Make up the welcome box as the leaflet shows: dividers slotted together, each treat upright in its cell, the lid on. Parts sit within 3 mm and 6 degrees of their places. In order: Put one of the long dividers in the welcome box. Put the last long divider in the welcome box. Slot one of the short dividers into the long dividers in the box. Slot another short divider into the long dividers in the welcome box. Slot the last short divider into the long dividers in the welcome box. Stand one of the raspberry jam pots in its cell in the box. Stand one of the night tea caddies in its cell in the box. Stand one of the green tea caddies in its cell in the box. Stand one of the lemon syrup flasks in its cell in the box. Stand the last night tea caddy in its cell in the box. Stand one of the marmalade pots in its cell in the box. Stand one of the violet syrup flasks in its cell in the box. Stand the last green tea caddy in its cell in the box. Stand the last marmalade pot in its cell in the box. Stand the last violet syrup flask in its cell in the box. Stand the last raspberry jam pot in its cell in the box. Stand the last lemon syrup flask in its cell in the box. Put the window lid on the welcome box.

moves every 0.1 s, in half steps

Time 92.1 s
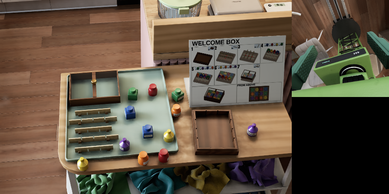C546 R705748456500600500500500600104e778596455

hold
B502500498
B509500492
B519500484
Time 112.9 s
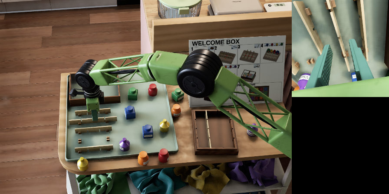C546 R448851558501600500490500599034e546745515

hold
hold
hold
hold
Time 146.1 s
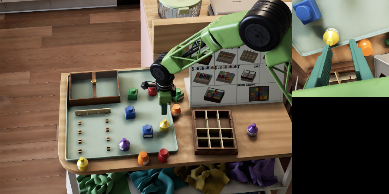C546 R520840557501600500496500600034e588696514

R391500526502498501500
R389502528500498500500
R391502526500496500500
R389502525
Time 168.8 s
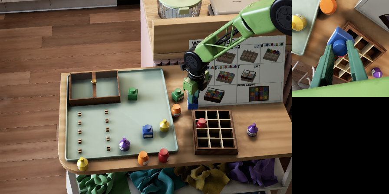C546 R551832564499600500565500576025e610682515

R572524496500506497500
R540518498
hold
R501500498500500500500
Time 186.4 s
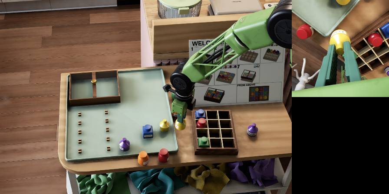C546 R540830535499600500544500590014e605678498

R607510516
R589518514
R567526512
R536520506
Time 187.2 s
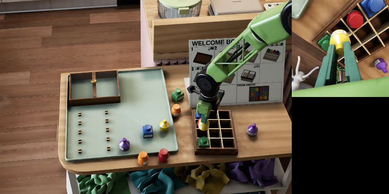C546 R560835538500600500544500590014e613675502

hold
R500522500
R500544500
R500552500
R500542500
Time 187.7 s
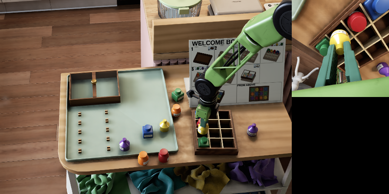C546 R560842538500600500544500590014e609679505

R501536498
R500536500
R500530500
R500522500
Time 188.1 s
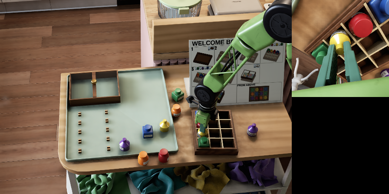C546 R561850538500600500544500590014e604683509

R500512500
R500504500499500502514
R500500500499500502509
hold
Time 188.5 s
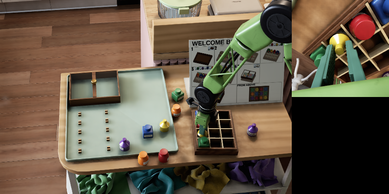C546 R561851538500600500545501590027e603684510

hold
hold
hold
R497470500
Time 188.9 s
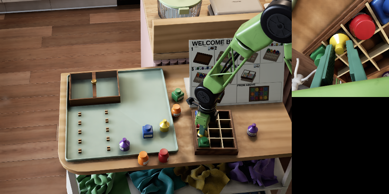C546 R561851538500600500544501590024e603684510

R490444500
R460444502
R427468506501500498522
R405486507
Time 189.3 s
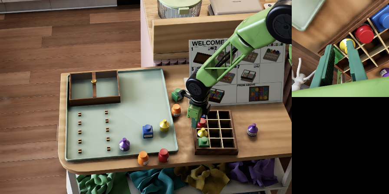C546 R550841539500600500544500590029e605681505

R403494508
R400500508
R400502508
R401500506499500502500
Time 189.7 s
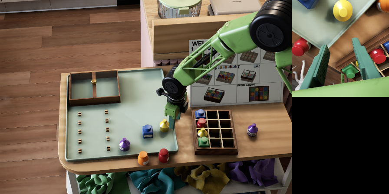C546 R531840540501600500544500590046e594687504

R401504509
R403506508
R407508506
R429518506
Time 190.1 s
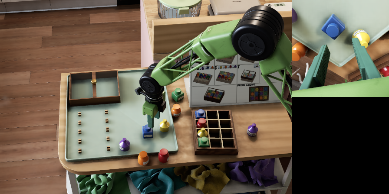C546 R508842542500600500545500590046e583696505

R456526504
R479518501
hold
hold
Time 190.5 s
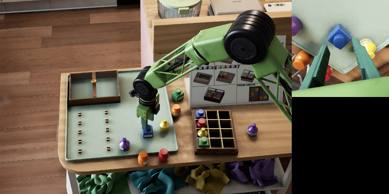C546 R504845542500600500545500590046e578701506

hold
R500518500
R500534497
R500536497
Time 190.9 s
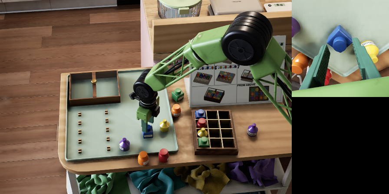C546 R504850542500600500545500590046e576702507

R501526498
R500514500
hold
hold
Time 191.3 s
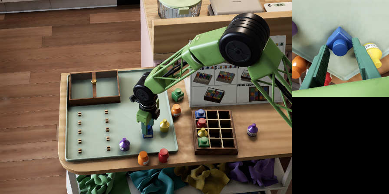C546 R504852542500600500545500590046e575704507

R500500500500500500460
R500500500500500500460
R500500500500500500460
R500500500500500500469
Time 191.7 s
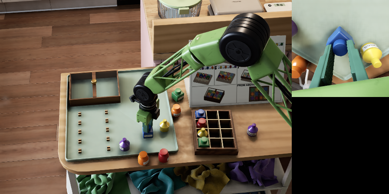C546 R504852542500600500545500590026e575704507

R500500500
hold
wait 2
R500468500
R504434501
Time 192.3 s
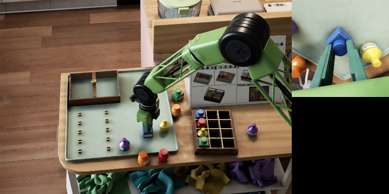C546 R504850542500600500545500590024e576703507

R524414499500502500500
R545420497
R572438496500504500500
R593460494
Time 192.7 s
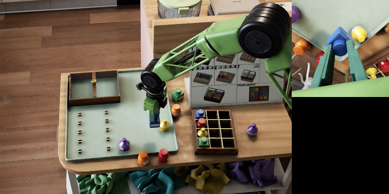C546 R511835541499600500546500589024e588691503

R603480495500504500500
R606490494500506497500
R606496494500506497500
R606498494
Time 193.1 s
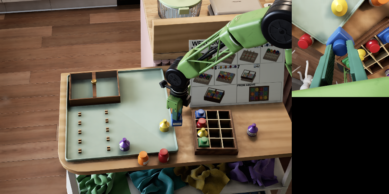C546 R533831540500600500549500587024e602681502

R606500494500504500500
R605502493500506500500
R606504494
R603508495500504497500
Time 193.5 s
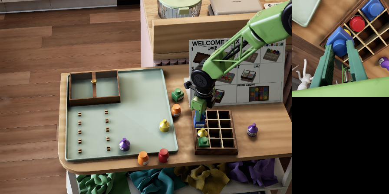C546 R558831539499600500552500585024e615674501

R586514497500504497500
R564522497
R535516497500502500500
hold
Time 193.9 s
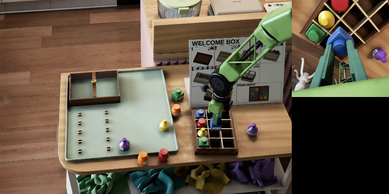C546 R573835538500600500554500584024e620672502

hold
hold
hold
hold
R500522500
